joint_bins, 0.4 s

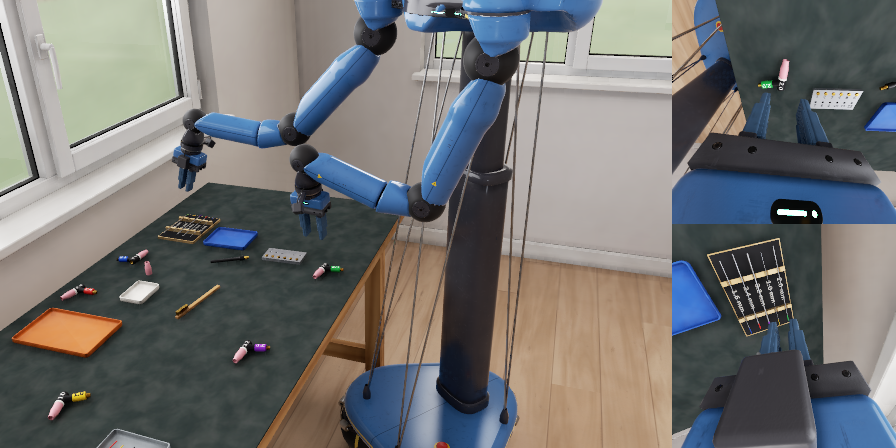R joints 46 35 63 1 -82 -85, 513 -659 144, 21 -18 -96, 59 -76 27, 16. L joints -51 15 96 10 -111 -93, 325 -143 141, -13 -9 -99, 53 -85 0, 38. Torso joints 762. Base. Camera 1024 1186 897, -45 -78 -44, -86 51 -3

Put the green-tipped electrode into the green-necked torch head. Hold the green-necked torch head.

139 148 88 124 151 115 44 128 128 129 128 128 128 103 128 128 128 128
